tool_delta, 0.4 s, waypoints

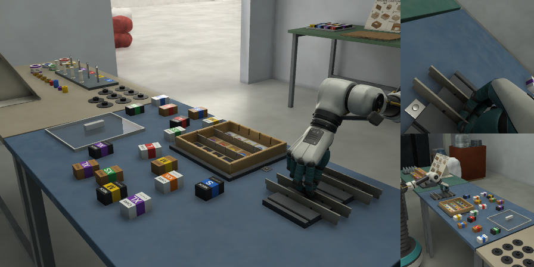R 241 467 805, -1 100 0, -71 -1 -70, 0, tips 16 41 124, 21 56 124, 4 54 122, -10 40 66, -22 39 60. Base. Camera 499, -1 38 93, 100 2 0

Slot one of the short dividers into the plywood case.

R464493449500498522500t500512495i500495498m501496498r500500500l500500500 B500500500
